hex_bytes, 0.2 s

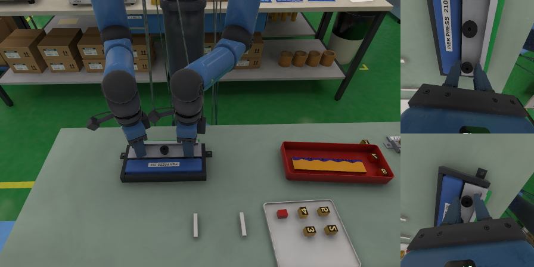R -184 568 455, 0 100 0, -48 0 87, 33. L -33 568 458, 0 100 0, 11 0 99, 33. Base. Camera 631, 0 74 67, 100 0 0

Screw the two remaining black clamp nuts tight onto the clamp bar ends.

80280180980981B311FFE8008008008037FB2F2FFE800800800
